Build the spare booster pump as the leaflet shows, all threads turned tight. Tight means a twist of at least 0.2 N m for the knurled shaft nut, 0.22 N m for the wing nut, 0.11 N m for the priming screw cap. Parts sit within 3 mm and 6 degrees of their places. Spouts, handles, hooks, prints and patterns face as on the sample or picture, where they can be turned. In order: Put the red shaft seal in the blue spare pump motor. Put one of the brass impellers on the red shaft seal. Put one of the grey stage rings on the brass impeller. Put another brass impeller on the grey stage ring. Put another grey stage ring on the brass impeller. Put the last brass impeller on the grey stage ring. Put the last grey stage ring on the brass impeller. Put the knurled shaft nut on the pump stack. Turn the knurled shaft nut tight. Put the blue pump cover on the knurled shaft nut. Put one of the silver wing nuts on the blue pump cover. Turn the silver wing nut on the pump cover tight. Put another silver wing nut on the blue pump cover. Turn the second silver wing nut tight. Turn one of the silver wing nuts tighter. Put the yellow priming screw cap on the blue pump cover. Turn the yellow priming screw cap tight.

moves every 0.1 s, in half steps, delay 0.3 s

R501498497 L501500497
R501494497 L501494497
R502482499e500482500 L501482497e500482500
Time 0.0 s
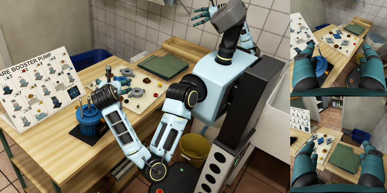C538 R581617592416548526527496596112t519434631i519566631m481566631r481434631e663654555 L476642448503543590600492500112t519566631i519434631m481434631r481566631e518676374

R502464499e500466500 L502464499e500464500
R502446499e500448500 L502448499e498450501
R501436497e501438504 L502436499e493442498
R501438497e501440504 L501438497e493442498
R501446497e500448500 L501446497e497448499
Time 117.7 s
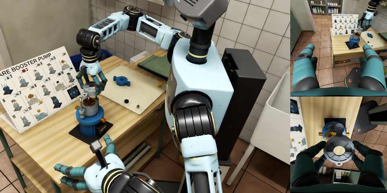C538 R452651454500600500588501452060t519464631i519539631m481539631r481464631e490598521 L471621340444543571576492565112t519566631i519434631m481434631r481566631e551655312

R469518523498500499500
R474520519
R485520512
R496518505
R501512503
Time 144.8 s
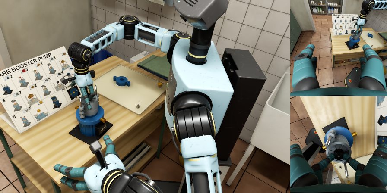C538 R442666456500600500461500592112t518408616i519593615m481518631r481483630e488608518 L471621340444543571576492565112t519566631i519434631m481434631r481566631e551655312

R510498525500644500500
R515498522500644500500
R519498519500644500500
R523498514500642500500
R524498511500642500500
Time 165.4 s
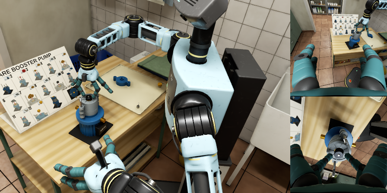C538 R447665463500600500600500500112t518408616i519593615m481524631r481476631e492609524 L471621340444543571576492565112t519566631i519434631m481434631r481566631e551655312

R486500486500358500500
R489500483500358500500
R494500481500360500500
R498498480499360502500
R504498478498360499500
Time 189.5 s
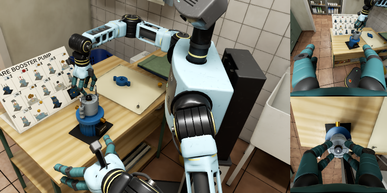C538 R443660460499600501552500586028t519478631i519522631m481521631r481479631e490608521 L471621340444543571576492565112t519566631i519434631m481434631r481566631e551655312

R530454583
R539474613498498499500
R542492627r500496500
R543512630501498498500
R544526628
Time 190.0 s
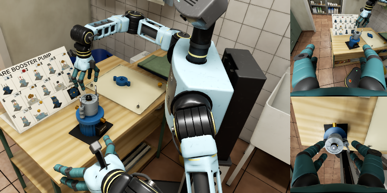C538 R445651469499600500552500586071t519455631i519543632m481543631r481456631e497604529 L471621340444543571576492565112t519566631i519434631m481434631r481566631e551655312

R544538623503498499500
R542546621
R541552618501498498500
R541558618
R540562616
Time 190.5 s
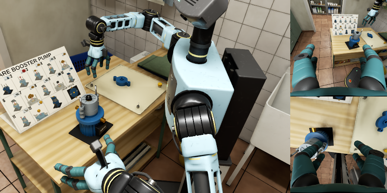C538 R455655497499600500550501587075t519454631i519545631m481546631r481454631e519607543 L471621340444543571576492565112t519566631i519434631m481434631r481566631e551655312

R539564613502498501500
R538566609
R538570609502498501500
R538572609
R538572609502498501500
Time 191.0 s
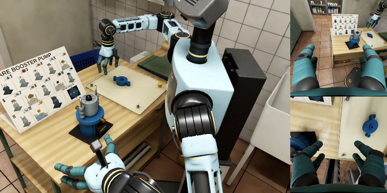C538 R463669523500600499549501587075t519454631i519545631m481546631r481454631e537610548 L471621340444543571576492565112t519566631i519434631m481434631r481566631e551655312

R538572609
R538572604502498501500
R533574599
R529576586
R521570560
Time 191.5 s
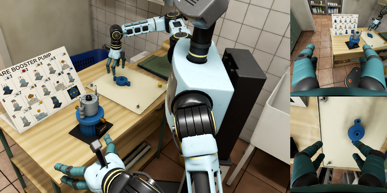C538 R471685547500600500548500588075t519454631i519545631m481546631r481454631e545610548 L471621340444543571576492565112t519566631i519434631m481434631r481566631e551655312

R513556534
R508534513
R503514503
hold
hold
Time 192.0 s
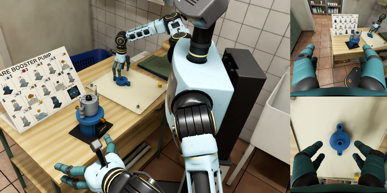C538 R476701563500600500547500588075t519454631i519545631m481546631r481454631e543611548 L471621340444543571576492565112t519566631i519434631m481434631r481566631e551655312

hold
hold
R501498498
R499498496
hold
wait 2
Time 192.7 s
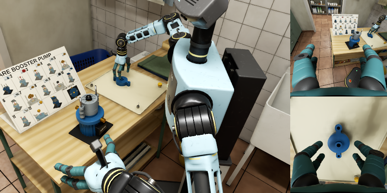C538 R476702563500600500547500588075t519454631i519545631m481546631r481454631e543612548 L471621340444543571576492565112t519566631i519434631m481434631r481566631e551655312

hold
R504514499500498500500
R504530499
R507544498
R505546498
R505540498
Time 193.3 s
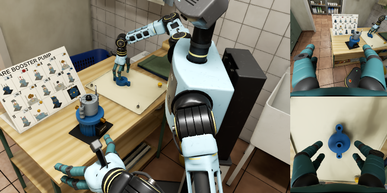C538 R476704562500600500547500588075t519454631i519545631m481546631r481454631e542612548 L471621340444543571576492565112t519566631i519434631m481434631r481566631e551655312

R504530499
R503524499
R502518501
R502512501
hold
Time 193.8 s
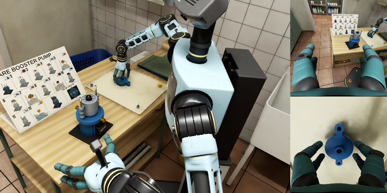C538 R477713562500600500547500588075t519454631i519545631m481546631r481454631e538614548 L471621340444543571576492565112t519566631i519434631m481434631r481566631e551655312

hold
hold
R501500498t500504500i500496500m500495500r500504500
hold
Rt500504500i500496500r500504500
Rt500505500i500496500m500495500r500504500
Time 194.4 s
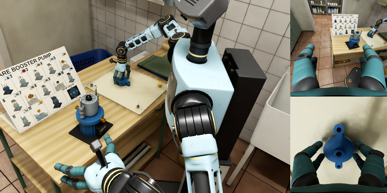C538 R477714562500600500547500588074t519455631i519545631m481545631r481455631e537615548 L471621340444543571576492565112t519566631i519434631m481434631r481566631e551655312

Ri500496500m500495500r500505500
Rt500505500i500501500m500500499
Rt500499500m500501500r500505500
Rt500506499i500490499m500490499r500509499
Rt500518497i500471495m500470495r500527495
R502494501t500529492i500455486m500455486r500542485
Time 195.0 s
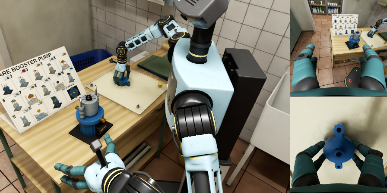C538 R476714562500600500547500588065t519461631i519542631m481542631r481461631e537615548 L471621340444543571576492565112t519566631i519434631m481434631r481566631e551655312

R503474499t500531491i500453483m500453483r500546482
R501446496500498500500
R495416477500490500500r500545483
R491396454500480500500
R483388433500470500500
R478392418500464500500
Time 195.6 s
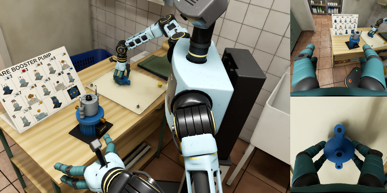C538 R476709562500600500546500589059t519464630i519539631m481539631r481463631e541613548 L471621341444543571576492565112t519566631i519434631m481434631r481566631e551655312

R477398409500460500500
R476404405500458500500
R475406402500456500500
R476408400498456499500
R475412396498454499500
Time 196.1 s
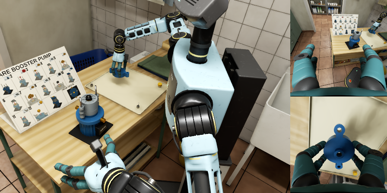C538 R472686546500600501523499597059t519464630i519539631m481539631r481463631e545609548 L471621340444543571576492565112t519566631i519434631m481434631r481566631e551655312

R474418393498454499500
R472424393498454499500
R472430393498454499500
R472440393500452500500e422498487
R474446393500452500500e417494482
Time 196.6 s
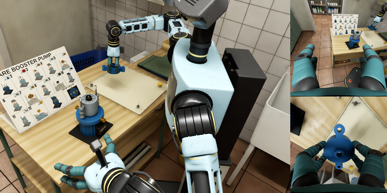C538 R465666522499600501486499599059t519464630i519539631m481539631r481463631e537610548 L471621340444543571576492565112t519566631i519434631m481434631r481566631e551655312

R474454393500452500500e413492476
R476460394498454499500e413496471
R473466395500454500500e411496463
R473470395500454500500e414496455
R473478395500454500500e417494452
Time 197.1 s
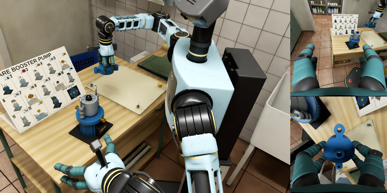C538 R459655500500600501454499589059t519464630i519539631m481539631r481463631e519609544 L471621340444543571576492565112t519566631i519434631m481434631r481566631e551655312

R474484398498454499500e419496446
R476490398498456499500e423498441
R477494403497458501500e432494440
R480498419499464502500e445494447
R486500438499472502500e460498458
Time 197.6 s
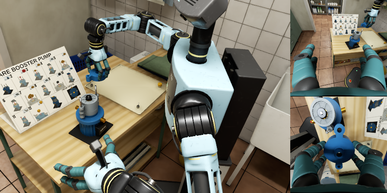C538 R453651477500600501426500567059t519464630i519539631m481539631r481463631e501608532 L471621340444543571575492565112t519566631i519434631m481434631r481566631e551655312

R494500464499484502500
R499498485497492501500
hold
hold
hold
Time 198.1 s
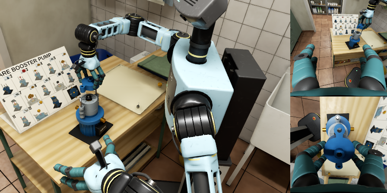C538 R449651462500600501413499549059t519464630i519539631m481539631r481463631e492608524 L471621340444543571576492565112t519566631i519434631m481434631r481566631e551655312

R501498503
hold
R502500501
R496506488
R492514476502498501500
R490518475
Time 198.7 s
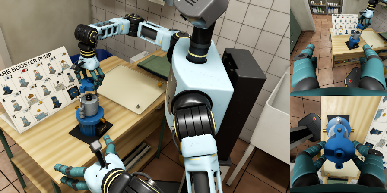C538 R449651462500600500413500548059t519464630i519539631m481539631r481463631e492608524 L471621340444543571576492565112t519566631i519434631m481434631r481566631e551655312

R493520483
R498518493
R503516499
hold
hold
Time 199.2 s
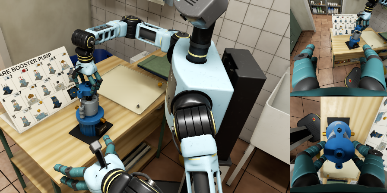C538 R447655458500600501412499548059t519464630i519539631m481539631r481463631e489609521 L471621340444543571576492565112t519566631i519434631m481434631r481566631e551655312

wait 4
R502498505
hold
hold
R503514503
R503530503t499529493i501454483m501454483r501545483
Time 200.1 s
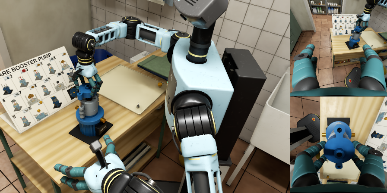C538 R447657458499600501412499548059t519464630i519539631m481539631r481463631e490610521 L471621340444543571576492565112t519566631i519434631m481434631r481566631e551655312

R503538503
R503534503
R505534504
R502534505
R502516505
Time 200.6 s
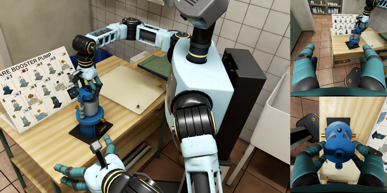C538 R447660458499600501412499548059t519464630i519539631m481539631r481463631e490612521 L471621340444543571576492565112t519566631i519434631m481434631r481566631e551655312

hold
hold
hold
hold
R502500505t500523495i500464490m500464490r500535490
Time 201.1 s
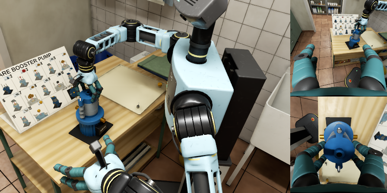C538 R447665458499600501412499548059t519464630i519539631m481539631r481463631e490613521 L471621340444543571576492565112t519566631i519434631m481434631r481566631e551655312

Rt500508499i500487499m500487499r500512499
Rt500499500i500501500m500501500r500499500
Rt500497500i500503500m500503500r500497500
Rt500495500i500505500m500505500r500496500
Rt500487500i500512500m500512500r500487500
Ri500510500m500509500r500489500
Rt500493500i500505500m500505500r500493500
Rt500499501i500500499
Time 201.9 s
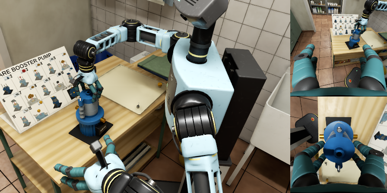C538 R447665458499600501412499548079t519453631i519548631m481548631r481454631e490613521 L471621340444543571576492565112t519566631i519434631m481434631r481566631e551655312

Ri500499500
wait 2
R502472501t500505500i500494500m500494500r500506500
R505444504500504500500t500511500i500488500m500488500r500512500
R515422524500518500500t500511500i500488500m500488500
R527420550500536500500t500511500i500488500m500488500r500511500
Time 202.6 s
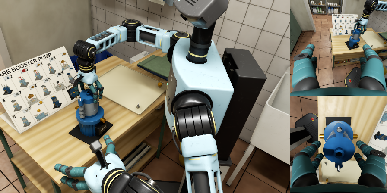C538 R447665458500600501412499548084t519450632i519550631m481550631r481450631e490613521 L471621340444543571576492565112t519566631i519434631m481434631r481566631e551655312

R542442578500556500500t500511500i500488500m500488500r500512500
R553468601500572500500t500511500i500488500m500488500r500512500
R558492614500582500500t500512500i500488500m500488500r500512500
R555504615500586500500t500513500i500488500m500488500r500512500
R549512615501588498500i500491500m500491500r500509500
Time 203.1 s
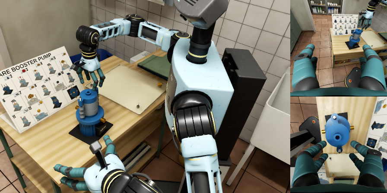C538 R452651467499600501426499567050t519467632i519533631m481533631r481467631e498608530 L471621340444543571576492565112t519566631i519434631m481434631r481566631e551655312

R541518612499588497500t500509497i500487496m500487496r500513496
R529526610501588498500t500504500i500495500m500495500r500505500
R519532608500586500500t500508497i500489496m500489496r500511496
R505538606500586500500t500515494i500479491m500479491r500521491
R493544606500586500500t500498500i500502501m500502501r500498501
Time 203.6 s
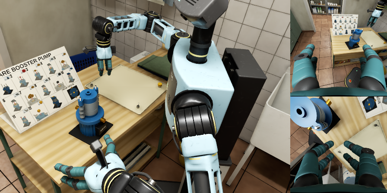C538 R463653495500600500490500599015t519484630i519515630m481515630r481485630e520609544 L471621340444543571576492565112t519566631i519434631m481434631r481566631e551655312

R479554603502586501500t500493503
R466562598502584501500
R450570593502582501500m500505502
R438576586502580501500
R429580581502576501500e448516486
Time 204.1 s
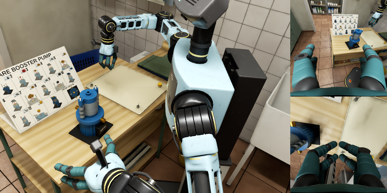C538 R461662516500600500548500588011t519486630i519513630m481513630r481487630e531610547 L471621340444543571576492565112t519566631i519434631m481434631r481566631e551655312

R425582575502574501500
R421580574503572503500
R422582570503570503500
R428586566503564503500
R435588558503558503500
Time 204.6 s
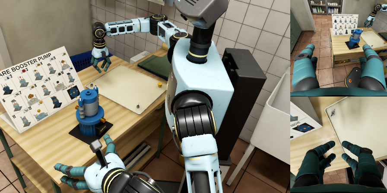C538 R444681536501600499592499540015t519484631i519516631m481516631r481484631e519614543 L471621340444543571576492565112t519566631i519434631m481434631r481566631e551655312

R454578539503540503500
R473560522503524503500
R488534509
hold
R501504498
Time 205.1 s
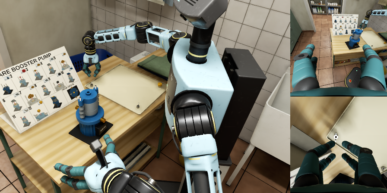C538 R432698548501600499600499504015t519484631i519516631m481516631r481484631e504623533 L471621340444543571575492565112t519566631i519434631m481434631r481566631e551655312

R501500498500500500500
R501500498
hold
hold
hold
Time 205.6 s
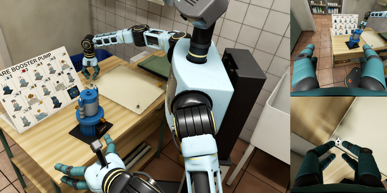C538 R431701548500600500600500501015t519484631i519516631m481516631r481484631e503624532 L471621340444543571576492565112t519566631i519434631m481434631r481566631e551655312

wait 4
R501514498
R501532498
R503544499500502500500
R502546501
R502540501
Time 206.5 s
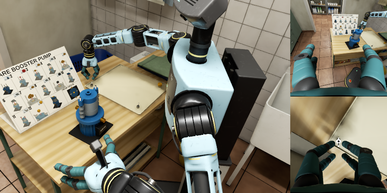C538 R431703548500600500600500501015t519484631i519516631m481516631r481484631e502625531 L471621340444543571576492565112t519566631i519434631m481434631r481566631e551655312

R501532498
R503524499
R502518501
R502510501
hold
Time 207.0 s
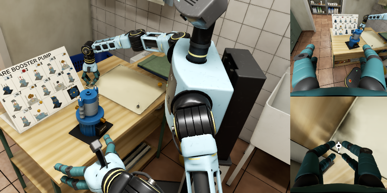C538 R431712548500600500600500500015t519484631i519516631m481516631r481484631e499629527 L471621340444543571576492565112t519566631i519434631m481434631r481566631e551655312

hold
hold
R502500501t500505500i500496500m500495500r500504500
hold
Rt500505500m500495500r500504500
R503500499t500505500i500496500m500495500r500504500
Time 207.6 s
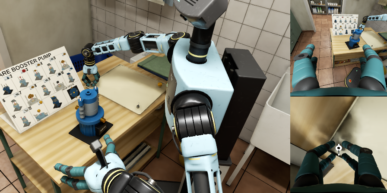C538 R431714548500600500600500500014t519485631i519515631m481515631r481485631e499630526 L471621340444543571576492565112t519566631i519434631m481434631r481566631e551655312

Rt500505500i500496500m500495500r500504500
Rt500505500i500496500m500495500r500504500
Rt499500500i500501500m500495500r500504500
Rt500505498i500492497m500492497r500507497
Rt500516491i500476487m500477486r500523487
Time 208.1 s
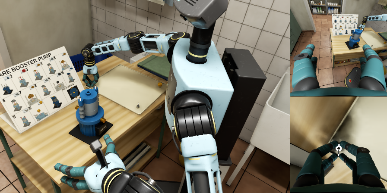C538 R431714548500600500600500500001t519493631i519510631m481508631r481490631e498630526 L471621340444543571576492565112t519566631i519434631m481434631r481566631e551655312

R502496501t500524485i500465476m500466474r500534475
R502472501t500519489i500472482m500473481r500528482
R503444499m500474482
R502410494500498500500t499517490
R504386489500494500500t499519489i500470481m500472481r500528482
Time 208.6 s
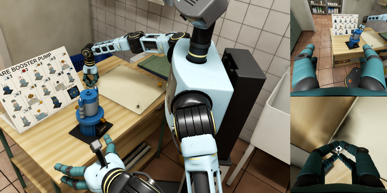C538 R431713548500600500600500500000t519495630i519508630m481505630r481493630e499630527 L471621340444543571576492565112t519566631i519434631m481434631r481566631e551655312

R505370485500488500500t499521487i500467477m500469477r500532478
R507366481500484500500t499523484i500464473m500466473r500535474
R507366473498480499500t500525483i500463471m500465471r500536472
R506368464498472499500
R507374450498462499500t499524484
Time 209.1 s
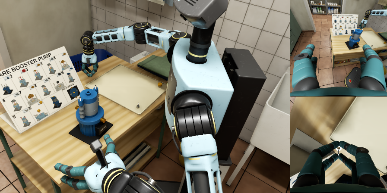C538 R431689546499600501600500506000t519495630i519508630m481505630r481493630e506619536 L471621340444543571576492565112t519566631i519434631m481434631r481566631e551655312

R510380436501450498500
R513394420501438498500e501464503 Le500500500
R514408407499428497500
R514426399499422497500
R515440397498418499500
